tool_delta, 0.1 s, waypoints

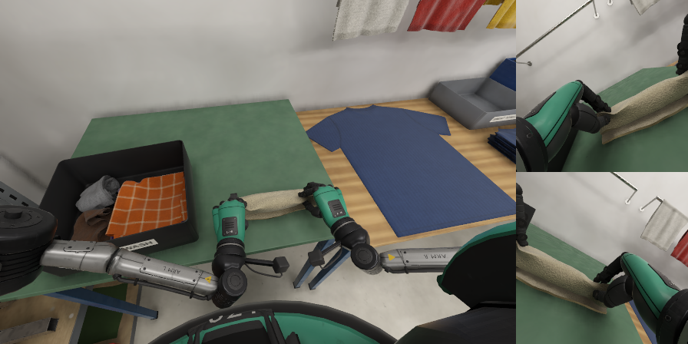R 137 496 323, -30 72 63, -14 -69 71, 10, tips 14 28 125, 24 52 126, 6 53 127, -10 43 56, -22 41 51. L -43 494 289, 4 72 70, 14 69 -71, 1, tips 15 -34 124, 25 -48 125, 5 -52 126, -11 -42 56, -22 -42 51. Base. Head -11 49. Camera 1411, 0 77 64, 100 -1 0

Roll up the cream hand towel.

R499484496502500500491t502521494i497488496m499487493r500500500l501499501 L500514497498499500499t501481494i497509497m500510494r500500500l501500500 B500500500 E500498
